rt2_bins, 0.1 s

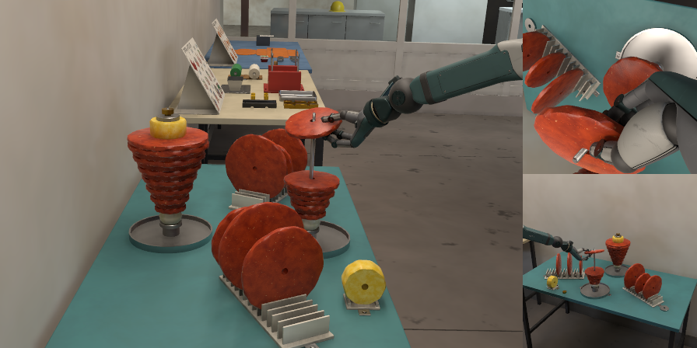R 670 438 316, 70 72 2, 18 -15 -97, 7, tips 16 35 124, 23 56 125, 5 59 125. Base. Camera -720 856 665, 93 -17 -31, -18 -98 2

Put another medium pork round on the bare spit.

0 128 128 117 126 130 128 255 128 128 128 128 128 128 128 128 128 128 128 128
